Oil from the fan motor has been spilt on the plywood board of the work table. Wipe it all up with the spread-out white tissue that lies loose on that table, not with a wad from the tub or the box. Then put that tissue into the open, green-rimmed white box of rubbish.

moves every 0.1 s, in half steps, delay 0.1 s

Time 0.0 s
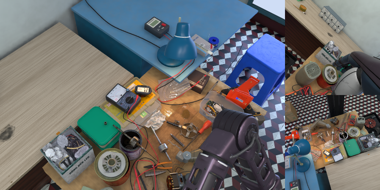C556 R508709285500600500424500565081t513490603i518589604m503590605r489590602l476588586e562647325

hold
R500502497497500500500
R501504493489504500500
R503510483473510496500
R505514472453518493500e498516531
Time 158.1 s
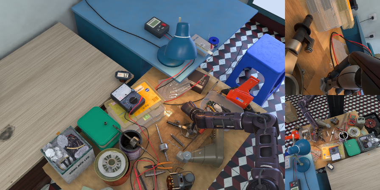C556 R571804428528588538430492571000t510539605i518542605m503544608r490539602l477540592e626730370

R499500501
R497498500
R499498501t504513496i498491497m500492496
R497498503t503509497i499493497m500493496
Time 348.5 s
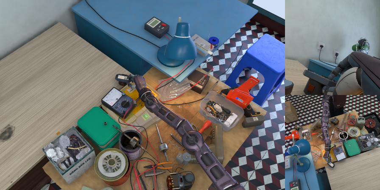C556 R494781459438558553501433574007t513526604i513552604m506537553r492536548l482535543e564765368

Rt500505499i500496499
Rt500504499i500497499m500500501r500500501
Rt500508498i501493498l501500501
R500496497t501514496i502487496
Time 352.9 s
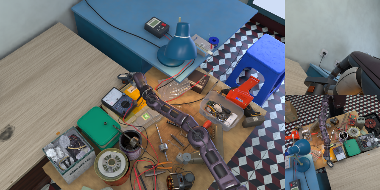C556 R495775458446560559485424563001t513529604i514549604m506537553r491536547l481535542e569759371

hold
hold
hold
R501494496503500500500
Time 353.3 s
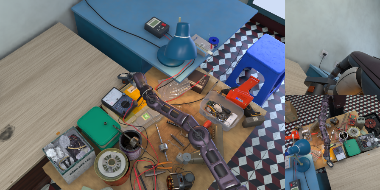C556 R495775458446559560485423562001t513529604i514549604m506537553r491536547l481535542e570759371

R501492496506500500500
R503492494507498501500
R503494494508498500500
R504494493
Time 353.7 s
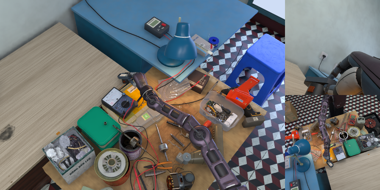C556 R495774458445557561485421559001t513529604i514549604m506537553r491536547l481535542e571759371

R506494491506500500500e514492503
R508494491506500500500
R510494490506498500500
R510496490506498500500
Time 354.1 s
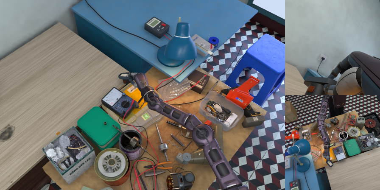C556 R496773457445555564484419556001t513529604i514549604m506537553r491536547l481535542e574758372

R510496490
hold
hold
R500498497
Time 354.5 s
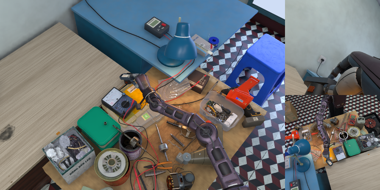C556 R498773456445553564484418554001t513529604i514549604m506537553r491536547l481535542e578758374

hold
hold
R500498497
hold
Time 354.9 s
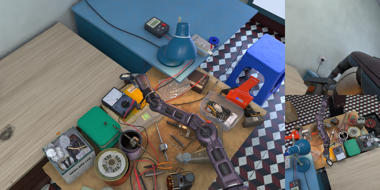C556 R498773456445553564484418554001t513529604i514549604m506537553r491536547l481535542e578758374

R500498497e497496500
Re496492499
R500498497e494488497
Re494490497
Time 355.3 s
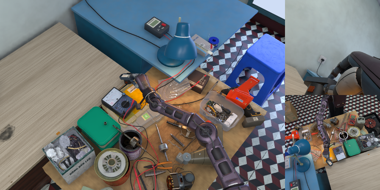C556 R498773456445553564484418555001t513529604i514549604m506537553r491536547l481535542e577757374

Re494490497
Rt503515494i501486495e491488497
Re491486494
Re489484494
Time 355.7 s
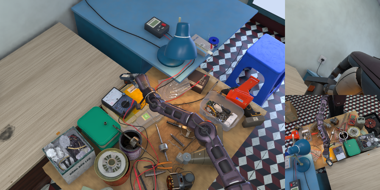C556 R498773456445553564484418554001t514530604i513549604m506537553r491536547l481535542e576755373

Re489488494
Re490490493
Re489490492
Re484488490
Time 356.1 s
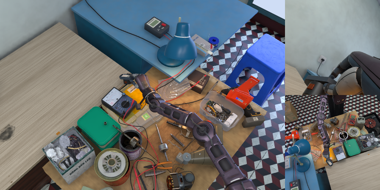C556 R498773456445553564484418554001t515530604i513550605m506537553r491536547l481535542e574752372

Re483488489
Re481490487
R501496496t501514495i503485494e483492486
Re487496493
